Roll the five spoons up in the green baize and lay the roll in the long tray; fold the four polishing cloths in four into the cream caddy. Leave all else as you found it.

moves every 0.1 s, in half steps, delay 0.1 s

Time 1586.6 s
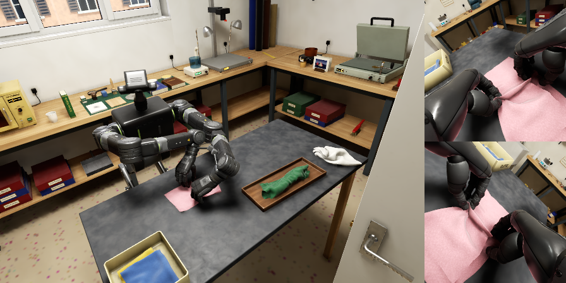C533 R460700477504600493440497420022t515528625i521565626m504565625r488566621l473568609e407639464 L472698455484595525594507534000t515461624i521447626m504446626r488453622l472451609e489658522

Rt501513496i500491498m500495499r500492500l500492500
Rt502525491i499486495m500492497r500493500l500493500
Rt503527490i499485495m500492497
Rt501514495i499492497r500497500l500497500
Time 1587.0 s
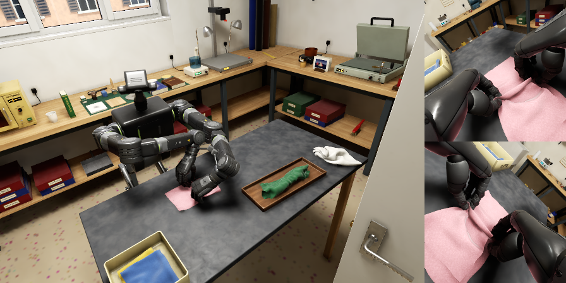C533 R460700477504600493440497420002t516541621i521557624m504558624r488558622l473560610e407639464 L472698455484595525594507534000t515461624i521447626m504446626r488453622l472451609e489658522

Rt501505498i500494498m500498500
R497502501t500502500i500496499m500499500r500498500l500498500
R497504501t500499501i500497500m500499501r500498500l500498500
Rt500497502i500498500m500500501
Rt500497501r500498500l500498500
R499506502t500497501i500499500m500500501r500498500l500498500
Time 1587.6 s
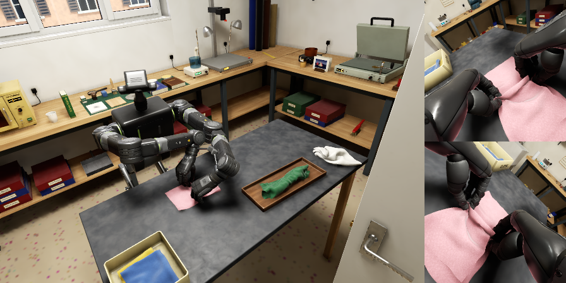C533 R460700477504600493440496420003t516539622i521556624m504557624r488554622l473556610e407639464 L472698455484595525594507534000t515461624i521447626m504446626r488453622l472451609e489658522

Rt499497501
Rt499497501i500500501m500501501
Rt499497501
Rr500499500l500499500
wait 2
Rt500505499i500497499m500499500
R499504502t502516494i500491496m500496498
Rt503527487i499485493m500492497
Rt504528486i499484493m501492497r500499500l500499500
hold
Rt504528486i499483493m501492497
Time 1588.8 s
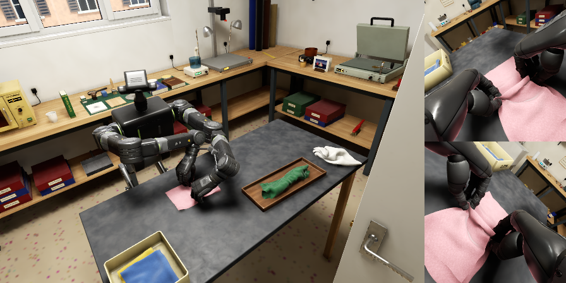C533 R460700477504600493440496420000t516540622i521555625m505555624r488552622l473554610e407639465 L472698455484595525594507534000t515461624i521447626m504446626r488453622l472451609e489658522

Rr500498500l500499500
Rt504529486i499482493m500492497
Ri502481492m500491496l500499500
R497504503
Rt505529485r500498499l500499500
